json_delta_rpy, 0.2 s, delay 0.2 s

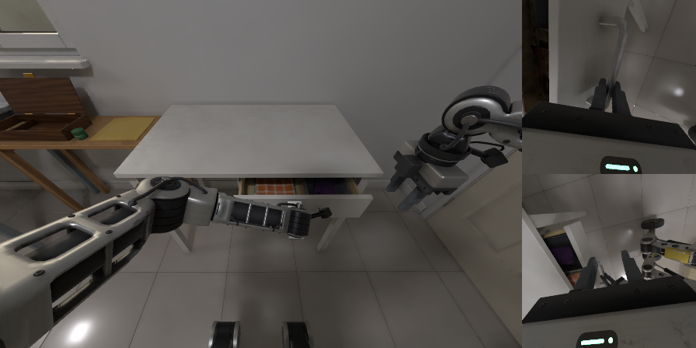R 376 -325 264, 0 0 -100, -100 0 0, 44. L 449 -120 47, 55 -17 -82, -83 -1 -56, 12. Base. Head 0 45. Camera 121 1 591, 71 0 -71, 0 -100 0

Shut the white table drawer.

{"left": {"position": {"x": 29.0, "y": 0.2, "z": 0.4}, "rotation": {"roll": -0.1, "pitch": -2.1, "yaw": 0.0}, "grip": 0.00}}
